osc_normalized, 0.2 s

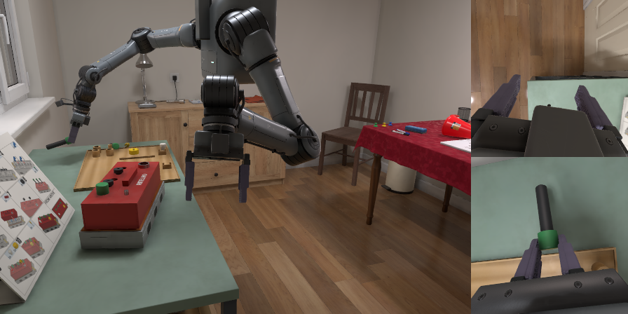R 598 -425 110, 37 1 -93, 2 -100 0, 30. L 220 595 227, 16 41 -90, 98 -19 9, 94. Base. Camera 380 1214 511, -29 -91 -31, -95 30 1

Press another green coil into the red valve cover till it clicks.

[-0.090, 0.278, 0.094, -0.001, 0.172, -0.148, 1.00, 0.000, 0.000, 0.000, 0.000, 0.000, 0.000, -1.00, 0.000, 0.000, 0.000]
